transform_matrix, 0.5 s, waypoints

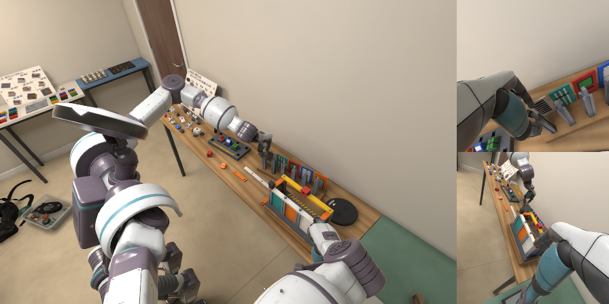R 430 -568 344, 0 0 -100, 71 70 0, 119, tips 21 -14 152, 30 130 154, 6 130 154. L 766 -6 158, 4 2 -100, -97 -25 -4, 20, tips 22 -30 154, 23 -86 155, 9 -54 93. Camera 104 -689 1065, 39 62 -68, 78 -61 -11
right matrix: -0.705 0.710 0.002 0.430 0.710 0.705 -0.003 -0.568 -0.004 0.000 -1.000 0.344; gripper: 0.119; thumb: 0.021 -0.014 0.152; index: 0.030 0.130 0.154; middle: 0.006 0.130 0.154
left matrix: 0.255 -0.966 0.035 0.766 -0.967 -0.255 0.019 -0.006 -0.010 -0.039 -0.999 0.158; gripper: 0.020; thumb: 0.022 -0.030 0.154; index: 0.023 -0.086 0.155; middle: 0.009 -0.054 0.093

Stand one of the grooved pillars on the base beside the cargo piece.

right matrix: -0.704 0.710 0.002 0.430 0.710 0.704 -0.002 -0.568 -0.003 0.000 -1.000 0.344; middle: 0.006 0.130 0.155
left matrix: 0.254 -0.967 0.035 0.765 -0.967 -0.254 0.018 -0.006 -0.009 -0.039 -0.999 0.129; middle: 0.009 -0.055 0.093
